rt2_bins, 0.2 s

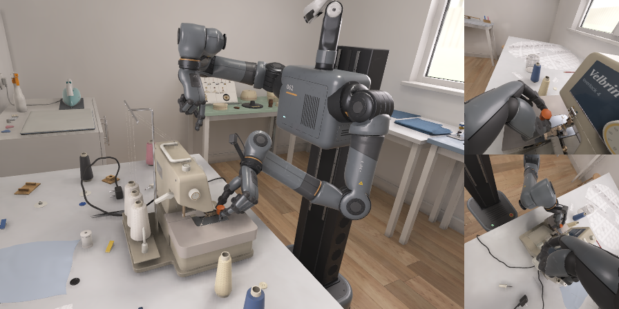R 520 -89 1068, 22 -52 -83, -16 82 -55, 0, tips 35 77 95, 30 110 121, 6 40 65, -13 38 60. L 509 169 864, 71 -11 -69, -2 -99 14, 6, tips 18 -31 123, 25 -63 125, 6 -45 64, -14 -43 56. Base. Camera 849 767 1312, -47 -79 -38, -87 49 6

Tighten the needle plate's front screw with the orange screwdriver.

0 128 128 128 128 128 128 255 128 128 128 128 128 128 128 128 128 128 128 128 129 129 128 128 127 102 255 128 128 128 128 128 128 128 128 128 128 128 128 128 128 128
